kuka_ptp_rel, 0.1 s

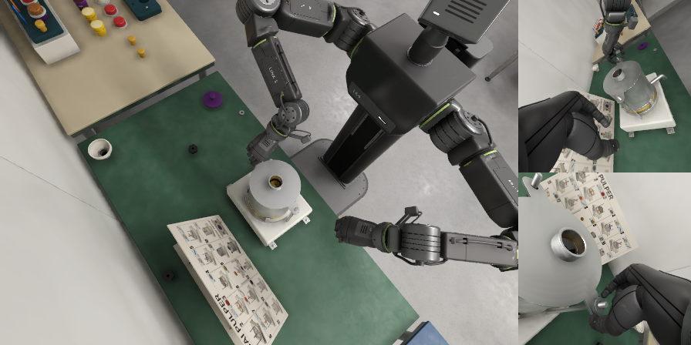R joints 115 31 -119 121 59 -69 79, 494 -87 1011, 6 -24 -97, 97 26 0, 17, tips 13 19 104, 12 61 105, 5 36 62, -8 35 54, -18 33 49. L joints 113 73 -100 114 113 -63 -21, 459 238 1103, 0 0 -100, -50 87 0, 12, tips 13 -22 105, 13 -57 105, 5 -37 62, -9 -34 55, -18 -32 50. Torso joints 735. Base. Camera 759 178 1844, -27 -25 -93, -80 59 7

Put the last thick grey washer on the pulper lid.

R: PTP_REL {A1 2.03, A2 2.06, A3 -0.27, A4 1.53, A5 1.48, A6 0.45, A7 -1.43}
R: GRIP(17.3)
L: PTP_REL {A1 0.05, A2 -0.01, A3 0.03, A4 0.01, A5 0.02, A6 -0.05, A7 0.04}
L: GRIP(11.1)
